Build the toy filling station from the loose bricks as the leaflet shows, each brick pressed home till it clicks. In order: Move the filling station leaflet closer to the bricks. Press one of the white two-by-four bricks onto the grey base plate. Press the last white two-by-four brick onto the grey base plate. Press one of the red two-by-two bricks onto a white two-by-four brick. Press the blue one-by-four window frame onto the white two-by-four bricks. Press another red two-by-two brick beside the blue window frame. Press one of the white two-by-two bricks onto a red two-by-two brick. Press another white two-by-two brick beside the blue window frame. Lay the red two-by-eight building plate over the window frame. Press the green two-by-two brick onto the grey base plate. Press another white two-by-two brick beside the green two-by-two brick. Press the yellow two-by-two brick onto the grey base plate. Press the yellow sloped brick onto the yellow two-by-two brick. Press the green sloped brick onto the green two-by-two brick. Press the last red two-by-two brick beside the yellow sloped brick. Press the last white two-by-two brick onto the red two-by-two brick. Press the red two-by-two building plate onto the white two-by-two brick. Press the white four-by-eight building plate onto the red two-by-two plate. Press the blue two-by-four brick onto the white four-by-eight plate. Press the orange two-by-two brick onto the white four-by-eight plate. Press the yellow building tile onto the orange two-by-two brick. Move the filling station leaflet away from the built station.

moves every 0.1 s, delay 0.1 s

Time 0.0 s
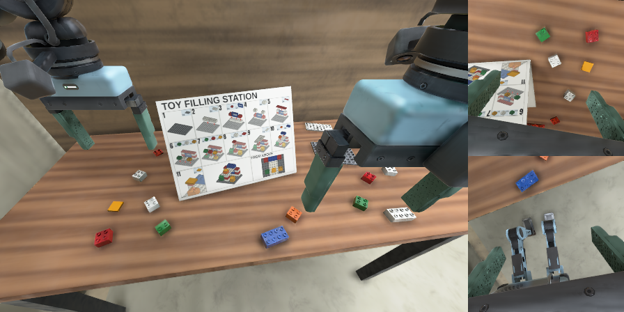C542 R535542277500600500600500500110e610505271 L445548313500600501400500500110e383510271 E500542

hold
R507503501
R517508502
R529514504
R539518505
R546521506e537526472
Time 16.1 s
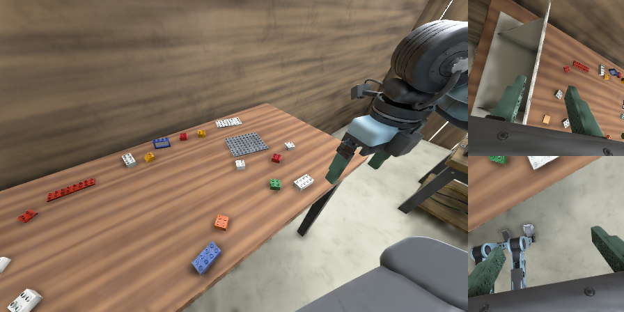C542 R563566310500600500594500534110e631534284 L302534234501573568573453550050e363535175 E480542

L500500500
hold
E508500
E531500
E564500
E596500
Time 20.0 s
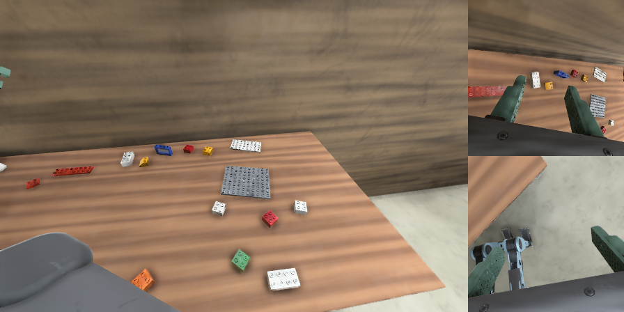C542 R600566248500600500593500464110e632534184 L353534362545573551588453490050e359534276 E521542

B506493496
hold
hold
hold
hold
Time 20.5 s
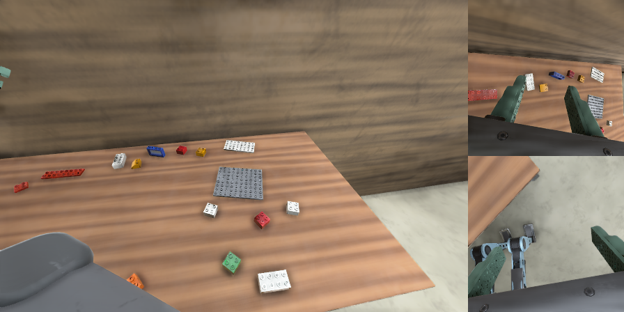C542 R600566248500600500593500464110e634534184 L353534362545573551588453490050e360534277 E521542

hold
L511504494499503501503
L523509488498506502500
L534514481497508503500
L542516477497510504500
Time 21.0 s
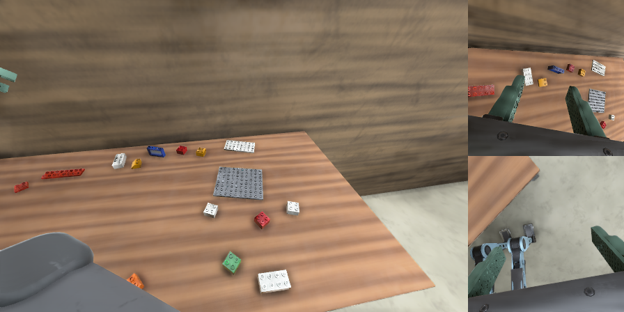C542 R600566248500600500593500464110e634534184 L360536358546575547588455485053e359536274 E521542

L546518475496512505500
L547518475496512505500
L547518475496512505500
Re501500500 L547518474497512504500e497507490
L547518474497512504500
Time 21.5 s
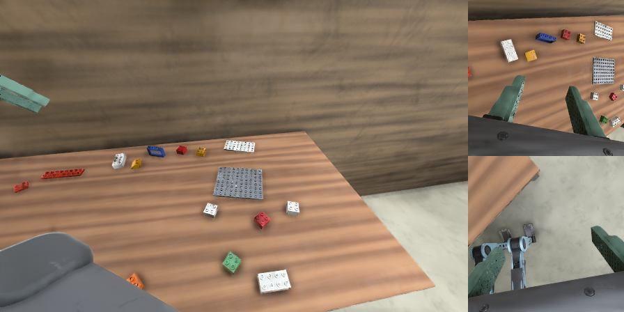C542 R600566248500600500593500464110e634534184 L384546345547582532587462470053e354542264 E521542

L546518475497512505500
L547519475497512506500
L546518476497512505500
L546517476498512505500
L546517475498512505500
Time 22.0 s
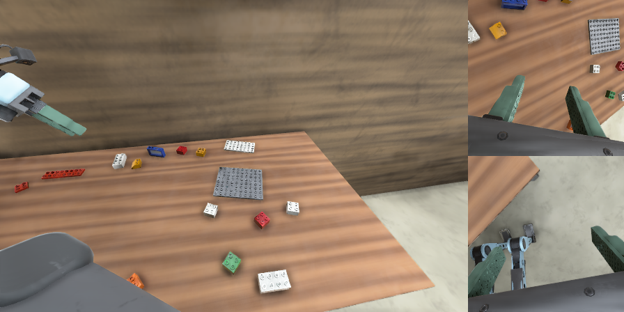C542 R600566248500600500593500464110e634534184 L409556332544588518582468453053e353543261 E521542

L546518475498512506500
L546518476498512506500
L546517477499512505500
L545517477499511505500
L545517476499511506500
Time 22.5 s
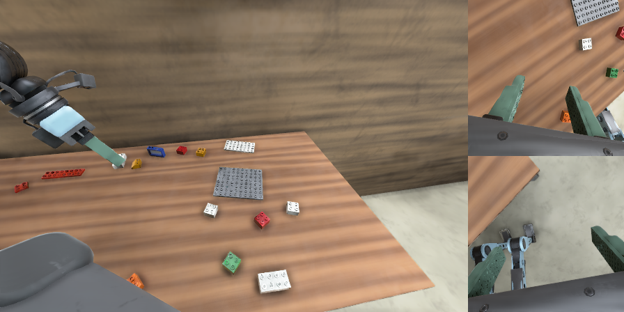C542 R600566248500600500593500464110e634534184 L434565319538592507573475436053e356540269 E521542

L545518476499512506500
Re499500500 L545517477500512505500e523490538
L545517477500512506500e528489541
L546517477501511506500e535487544
L545518477500511506500
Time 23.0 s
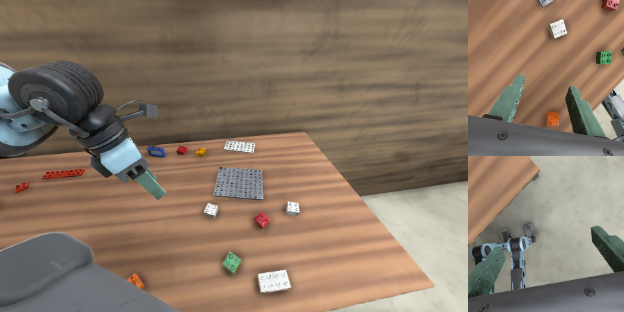C542 R600566248501600500593500464110e634534184 L458574306527596499560482422053e367536288 E521542

L545517477500512505500
L545517477501511505500
L545517477502511505500e560493538
L546517477501512506500e567494534
L545517477501512505500e569495526
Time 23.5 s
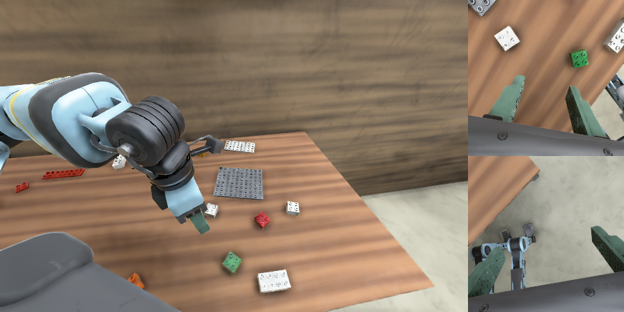C542 R600566248501600500593500464110e634535184 L482584293517599496544489411053e395532312 E521542

L546518476502512505500
L546516477503511505500
L545516478502511505500
L545518478502512505500e569503500
L543519478503511505500
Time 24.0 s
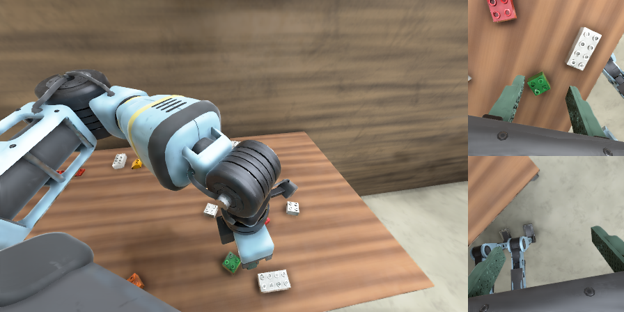C542 R600566248501600500593500464110e634534184 L507593281505600497524496403053e434531321 E521542

L535518483503509503500
L524516488501507502500
L512509494
L504503498500501500500
hold
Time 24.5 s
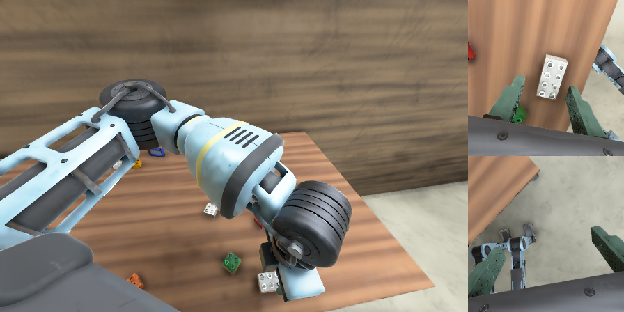C542 R600566248500600500593500464110e634534184 L520601274500600500512500401053e458534317 E521542

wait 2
L499509497500500500492
L498519494500501500500
L499523494
L499521497
L500513499
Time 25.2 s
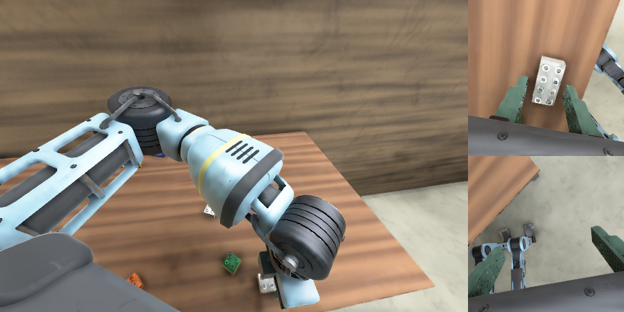C542 R600566248500600500593500464110e634534184 L520607272500600500511500401045e459538317 E521542

L500505499
hold
L500500500500500500460
L500500500500500500460
L500500500500500500460
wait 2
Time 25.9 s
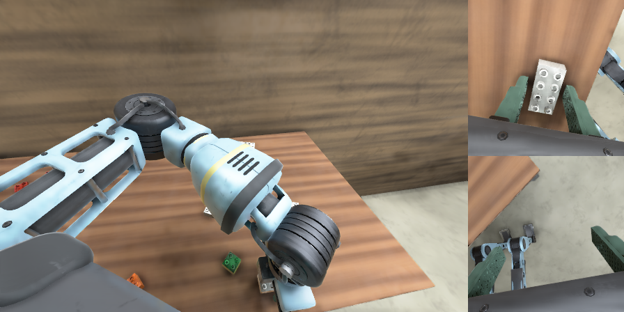C542 R600566248500600500593500464110e634534184 L520610272500600500511500401045e460540317 E521542

L500500500500500500469
hold
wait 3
L499491503
L498482508500501500500
L496481522500503500500e483484504
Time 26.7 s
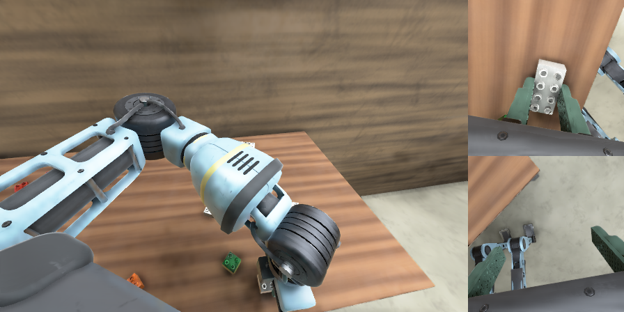C542 R600566248500600500593500464110e634534184 L520609272500600500511500401030e459539317 E521542

L494485536500504500500e474487506
L492490547500504500500
L491495549500505500500
L491498549500505500500
L491499549500505500500
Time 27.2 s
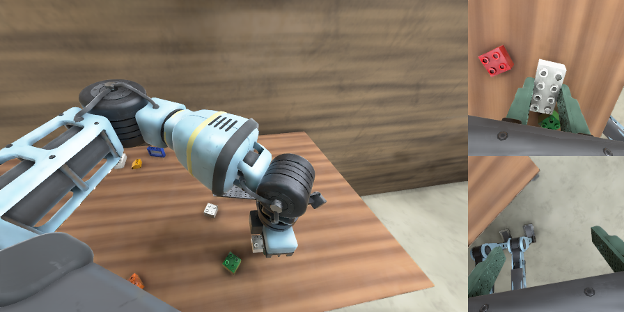C542 R600566248500600500593500464110e634534184 L516602291500600500504500400030e446535320 E521542

L492499550500505500500
L492499550500505500500
L491500549501505500500
L491502547501505500500e490500500
L493504538
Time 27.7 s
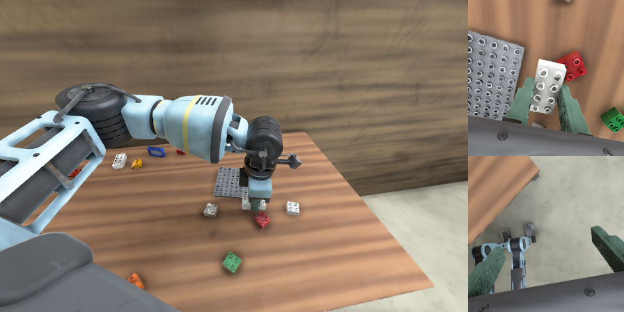C542 R600566248500600500593500464110e634534184 L512602318500600500495500400030e436537321 E521542

L496506527500502500500
L498505513
hold
L500500500
hold
